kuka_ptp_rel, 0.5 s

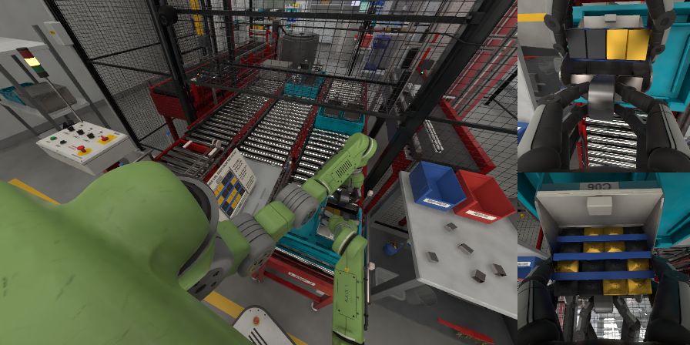R joints -31 5 7 102 149 76 80, 595 66 238, 72 26 -64, -34 94 0, 123, tips 19 -72 146, 18 67 147, -18 67 147, -18 -71 146. L joints -7 39 34 34 139 133 69, 665 91 288, 0 -14 -99, -33 94 -13, 28, tips 19 21 146, 18 -23 146, -18 -23 147, -18 21 146. Torso joints 845. Base. Head 43 46. Camera 101 57 893, 50 47 -72, 68 -73 0

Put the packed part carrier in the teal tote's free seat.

R: PTP_REL {A1 2.57, A2 -0.80, A3 -0.41, A4 0.03, A5 2.76, A6 -1.92, A7 -1.70}
R: GRIP(107.7)
L: PTP_REL {A1 -1.55, A2 2.98, A3 -4.11, A4 -0.49, A5 2.02, A6 -3.20, A7 3.43}
L: GRIP(13.2)
